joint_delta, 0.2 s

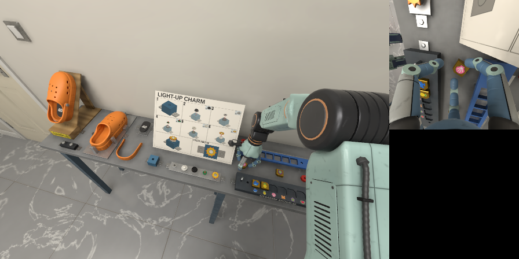R joints -9 43 92 6 47 29, 478 106 38, -18 7 -98, 89 -40 -19, 48, tips 0 -32 147, 28 16 147, -28 16 147. Torso joints 282. Base. Camera 47 230 730, 63 17 -76, 26 -97 0

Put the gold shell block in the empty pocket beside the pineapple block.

R502512498506491492500i501500500m500500500 B500500500
